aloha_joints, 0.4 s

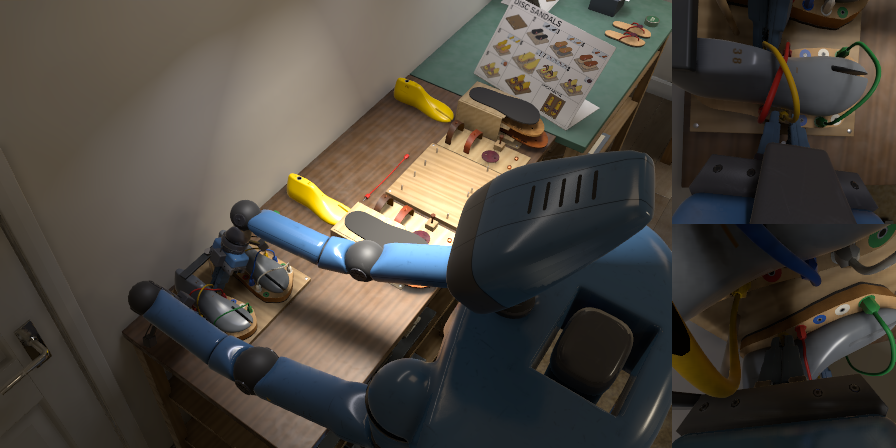R joints -13 60 40 26 -85 -63, 742 32 889, 13 48 -87, -97 24 -1, 5. L joints 2 60 36 28 -101 -94, 717 136 876, -7 -46 -89, -99 11 2, 16. Torso joints 554. Base. Camera -119 680 2285, 40 -54 -75, -80 -60 0
[0.035, 1.054, 0.630, 0.485, -1.756, -1.638, 0.17, -0.218, 1.039, 0.693, 0.456, -1.488, -1.093, 0.06, 0.554, 0.000, 0.000, 0.000]

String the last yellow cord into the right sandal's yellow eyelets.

[0.037, 1.096, 0.533, 0.482, -1.712, -1.663, 0.17, -0.224, 1.175, 0.316, 0.450, -1.314, -1.174, 0.08, 0.553, 0.000, 0.000, -0.001]
